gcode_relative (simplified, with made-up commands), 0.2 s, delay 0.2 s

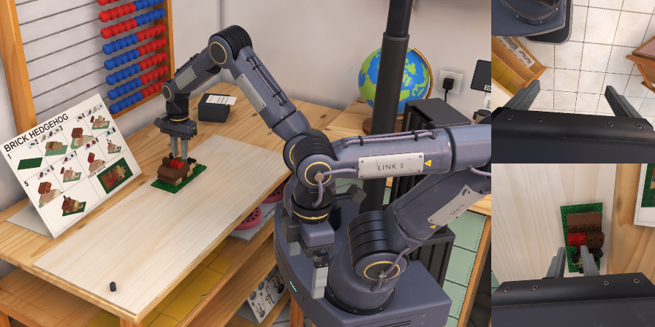R 335 -605 116, 0 0 -100, 72 -70 0, 25. L 241 270 338, 0 0 -100, 0 100 0, 110. Base. Camera 564 1016 1021, -23 -83 -50, -97 26 1

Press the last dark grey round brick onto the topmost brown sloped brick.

T1 G91 G1 X20.8 Y39.1 Z0.1 A0.0 B0.0 C2.4 S31.2
